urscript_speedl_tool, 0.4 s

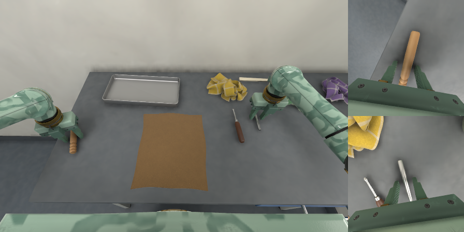R 349 543 377, 1 100 0, 100 0 -5, 34. L -391 545 282, 0 100 0, 95 0 30, 46. Base. Head 0 55. Camera 1418, 0 82 57, 100 0 0

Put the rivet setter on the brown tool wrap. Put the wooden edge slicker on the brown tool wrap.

speedl(in_tool([-0.001, 0.000, 0.002, 0.00, 0.00, 0.00]), a=5) # right
rq_move(184) # right
speedl(in_tool([0.001, 0.000, 0.000, 0.00, 0.00, 0.00]), a=5) # left
rq_move(157) # left
set_base([0.000, 0.000, 0.000])
set_head([0.00, 0.00])
